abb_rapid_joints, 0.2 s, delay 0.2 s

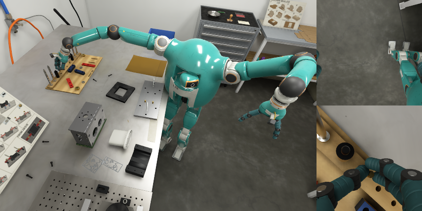R joints 69 93 -89 42 -71 47 -105, 416 -849 972, 30 -44 -85, -36 -87 32, 0, tips 0 -9 145, 12 3 145, -12 11 148. L joints 3 129 17 94 -51 95 -75, 352 435 1193, 0 1 -100, 0 -100 -1, 126, tips 0 75 145, 12 -74 147, -12 -74 147. Torso joints 481. Base. Camera 984 243 1804, -60 -29 -75, -51 86 8
T_ROB_R: MoveAbsJ [69.1,93.0,-89.4,42.3,-71.4,46.6,-104.8], vmax, fine, tool0;
T_ROB_R: g_MoveTo 0.0;
T_ROB_R: Set_thumb [0.0,-8.7,145.5];
T_ROB_R: Set_index [11.5,2.8,145.2];
T_ROB_R: Set_middle [-11.5,11.0,147.5];
T_ROB_L: MoveAbsJ [3.1,128.9,17.1,94.2,-51.0,95.0,-75.1], vmax, fine, tool0;
T_ROB_L: g_MoveTo 126.1;
T_ROB_L: Set_thumb [0.0,75.1,145.4];
T_ROB_L: Set_index [11.5,-74.1,146.5];
T_ROB_L: Set_middle [-11.5,-74.1,146.5];
Set_torso [481.2];
Set_base [0.0,0.0,0.0];

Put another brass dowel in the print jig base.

T_ROB_R: MoveAbsJ [76.5,100.1,-93.6,63.6,-91.3,52.1,-71.8], vmax, fine, tool0;
T_ROB_R: g_MoveTo 0.1;
T_ROB_R: Set_thumb [0.0,-3.9,143.6];
T_ROB_R: Set_index [11.5,2.1,145.0];
T_ROB_R: Set_middle [-11.5,3.0,144.5];
T_ROB_L: MoveAbsJ [3.0,128.9,17.1,94.1,-51.0,95.0,-75.1], vmax, fine, tool0;
Set_base [0.0,0.1,0.0];
